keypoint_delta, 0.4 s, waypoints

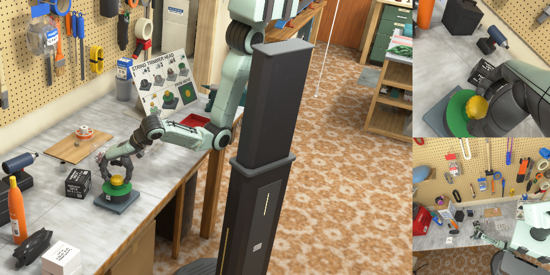R -229 1020 1404, 0 100 -1, -98 0 21, 52, tips 20 21 149, 31 92 150, 8 92 150, -13 49 80. Base. Camera 1128, 5 50 86, 100 -10 0

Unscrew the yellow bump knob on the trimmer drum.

R499501499479500475523499527t500505500i500494500m500495500r500500499 B500500500
